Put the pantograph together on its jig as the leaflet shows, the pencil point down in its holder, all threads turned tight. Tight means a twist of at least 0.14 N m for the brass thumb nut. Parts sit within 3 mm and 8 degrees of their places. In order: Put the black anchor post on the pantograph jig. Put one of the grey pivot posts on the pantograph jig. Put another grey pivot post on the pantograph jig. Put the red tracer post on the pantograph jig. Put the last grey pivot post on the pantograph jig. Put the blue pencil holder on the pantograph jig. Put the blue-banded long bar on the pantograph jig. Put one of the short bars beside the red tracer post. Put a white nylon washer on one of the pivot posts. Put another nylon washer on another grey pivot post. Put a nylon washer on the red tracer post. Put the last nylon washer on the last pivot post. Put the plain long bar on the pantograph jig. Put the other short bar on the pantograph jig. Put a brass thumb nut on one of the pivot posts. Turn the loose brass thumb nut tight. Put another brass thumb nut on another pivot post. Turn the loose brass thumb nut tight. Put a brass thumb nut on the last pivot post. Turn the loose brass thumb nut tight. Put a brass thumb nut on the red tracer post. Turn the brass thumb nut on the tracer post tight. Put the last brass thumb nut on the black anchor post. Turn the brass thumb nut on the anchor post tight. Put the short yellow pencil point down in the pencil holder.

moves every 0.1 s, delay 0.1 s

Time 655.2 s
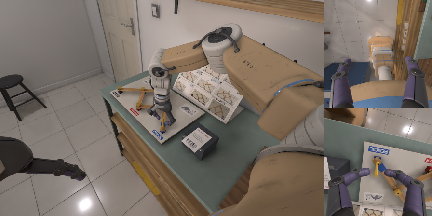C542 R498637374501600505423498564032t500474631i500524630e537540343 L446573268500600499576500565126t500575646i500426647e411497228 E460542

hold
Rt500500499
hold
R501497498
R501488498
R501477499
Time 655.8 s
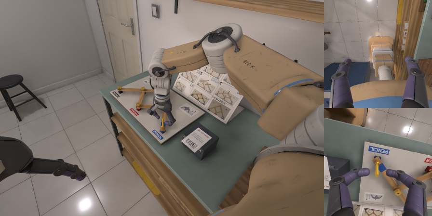C542 R498636374501600505423498564034t500474630i500525630e538539344 L446573268500600499576500565126t500575646i500426647e411497228 E460542

R503467498e503479499
R510463498
R528472497499500500500
R548486496
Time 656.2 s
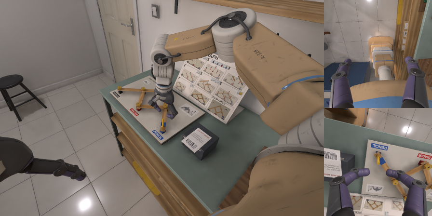C542 R504623374500600505423497564034t500474630i500525630e546530344 L446573268500600499576500565126t500575646i500426647e411497228 E460542

R559495496498500500500
R563498496
R563499496498500500500
R561498496
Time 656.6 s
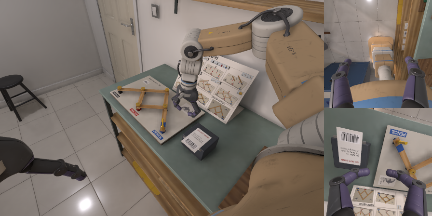C542 R528623373500600503423498564034t500474630i500525630e569531342 L446573268500600499576500565126t500575646i500426647e410497228 E460542

R562498496
R563498496499501499500
R560498496498501499500
R555499496
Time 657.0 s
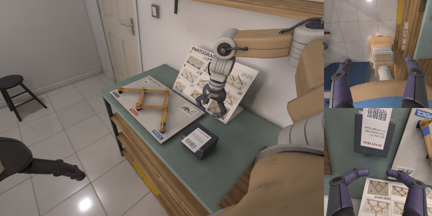C542 R554622372499600501423499564034t500474630i500525630e588535334 L446573268500600499576500565126t500575646i500426647e410497228 E460542

R543499496499500499500
R529499497
R514498498
hold
